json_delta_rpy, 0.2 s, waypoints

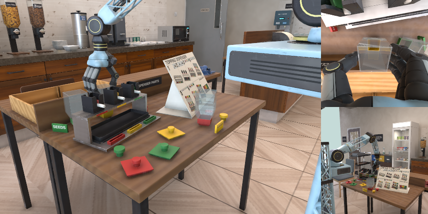R 826 281 139, 0 3 -100, -18 98 3, 77, tips 0 -52 176, 30 48 178, 0 48 178, -30 48 178. Base. Camera -181 686 409, 76 -56 -33, -59 -80 -1

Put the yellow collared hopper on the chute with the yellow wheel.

{"arm": {"position": {"x": 0.1, "y": 0.0, "z": -1.0}, "grip": 0.40, "thumb": {"thumb_x": 0.0, "thumb_y": 12.8, "thumb_z": -2.0}, "index": {"index_x": 0.0, "index_y": -5.2, "index_z": -1.0}, "middle": {"middle_x": 0.0, "middle_y": -5.2, "middle_z": -1.0}, "ring": {"ring_x": 0.0, "ring_y": -5.2, "ring_z": -1.0}}}
